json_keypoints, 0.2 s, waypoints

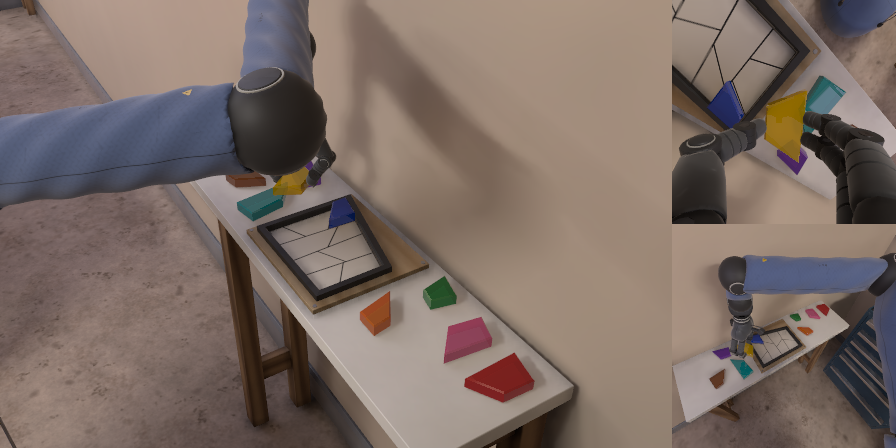R 587 -617 91, 7 8 -99, 5 100 8, 45, tips 0 -34 176, 15 33 178, -15 33 178. Base. Camera -516 -1110 820, 76 29 -58, 33 -94 -3
{"arm": {"points": [578.4, -625.9, 210.4, 585.4, -648.8, 88.4, 589.0, -584.4, 93.7], "thumb": [0.0, -34.0, 175.9], "index": [15.2, 33.1, 178.0], "middle": [-15.2, 33.2, 177.9]}, "base": [0.0, 0.0, 0.000]}

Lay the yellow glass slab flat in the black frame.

{"arm": {"points": [546.9, -658.9, 200.3, 545.0, -670.8, 78.3, 567.3, -626.7, 83.8], "thumb": [0.0, -10.4, 168.3], "index": [15.2, 13.6, 172.8], "middle": [-15.2, 14.3, 172.4]}, "base": [0.0, 0.1, 0.000]}
